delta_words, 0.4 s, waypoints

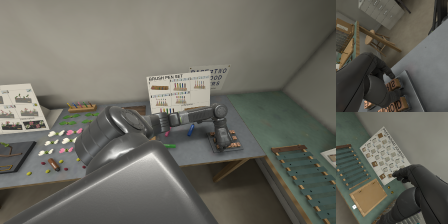R 604 191 -172, 0 100 0, 84 0 55, 96, tips 15 -12 123, 21 106 124, 4 106 125, -13 107 122, -28 104 102. L 288 635 301, 20 98 2, -14 1 99, 15, tips 15 -26 124, 15 -66 125, 7 -45 64, -10 -42 57, -22 -41 51. Base. Head 57 48. Camera 671, 0 75 66, 100 0 0

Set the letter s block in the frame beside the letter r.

R right 0 tipaway 0 L right 2 up 49 away 2 open 2t500501500i500498500m500501507r500503507l501502507 B500499499
